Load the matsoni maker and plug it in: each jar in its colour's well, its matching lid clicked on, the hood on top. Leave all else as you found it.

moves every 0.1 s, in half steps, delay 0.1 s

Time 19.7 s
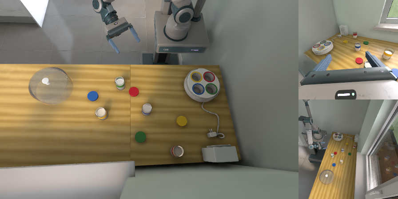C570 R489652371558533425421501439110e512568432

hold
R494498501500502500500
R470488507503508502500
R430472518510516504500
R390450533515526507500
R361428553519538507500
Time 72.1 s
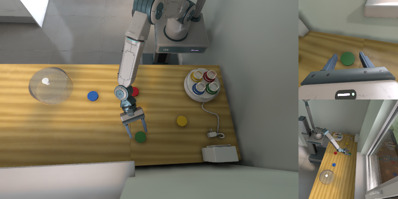C570 R503695271531557424408500462070e508601377

R500500500
hold
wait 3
R509516494500502500510
R516532489
R518544486
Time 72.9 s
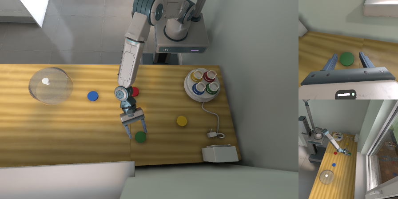C570 R504697270530557424407500463080e507604375

R513540487
R507534488
R505526491
hold
hold
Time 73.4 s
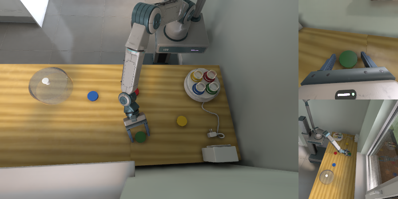C570 R506705268531557424407500463080e506610372

R500498500
hold
R500500500500500500460
R500500500500500500460
R500500500500500500460
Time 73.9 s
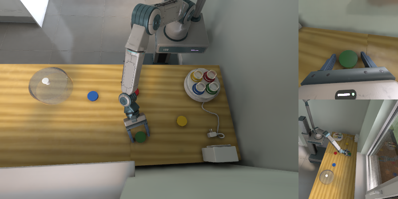C570 R506706267530557424407500463058e506610372

R500500500500500500490
R500500500500500500490
R500500500500500500490
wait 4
R503472502500498500500
R510444506500496500500
R531422522499488502500
R552420537500480500500
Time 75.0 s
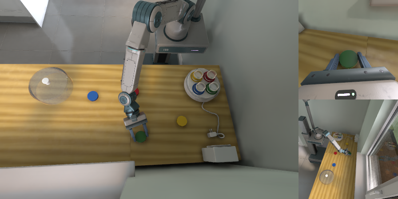C570 R508698268532557424408500461058e509603375

R566418546500476500500
R571420549500474500500
R574420548500474500500
R574420551501472498500
R573420552503472499500
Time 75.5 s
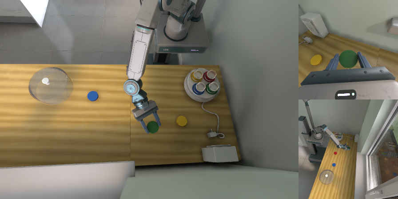C570 R525678280547557432418499443058e518585384

R575426554502472501500
R580434557500472500500
R587446561500472500500
R592466564500472500500
R595484566500472500500
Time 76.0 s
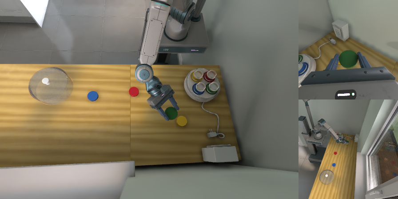C570 R543662292560557444432499426058e527575392

R596496569501472498500
R596500569501472498500
R598502570500472500500
R596502569500474500500
R595502571500474500500
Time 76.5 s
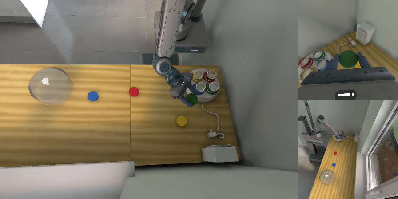C570 R568660309572557460452499412058e535568398

R595506571502472501500
R596514569502472501500
R593526567500472500500
R588542564500474500500
R581554559501474498500
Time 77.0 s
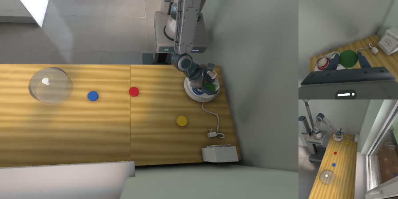C570 R595664329580557481477499403058e542566399

R572562554501476498500
R560562547500478500500
R540554530500486500500e491530454
R521542515500492500500e487526464
R504524505
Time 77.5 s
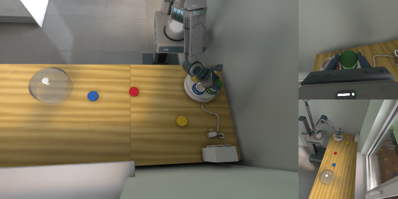C570 R610677340582557495494500400058e542572389

hold
hold
hold
hold
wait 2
R499504497
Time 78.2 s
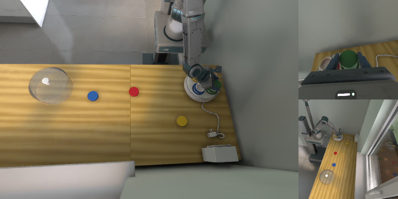C570 R611680340582557496495499400058e541574386

R500508496
R499510497
R498512499
R500516500
R500518500
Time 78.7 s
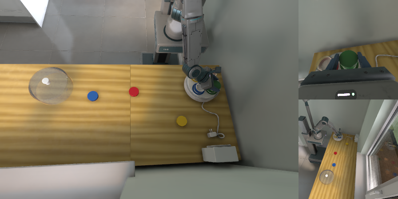C570 R611682340582557495496498400058e540575385

hold
R500510500
hold
hold
R500514500
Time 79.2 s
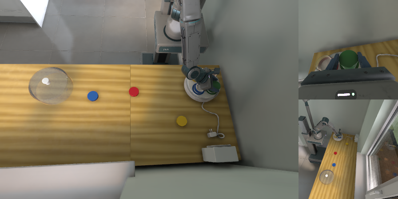C570 R611683340583556496495500400058e539576384

R500520500
R500524500
R502528501
hold
hold
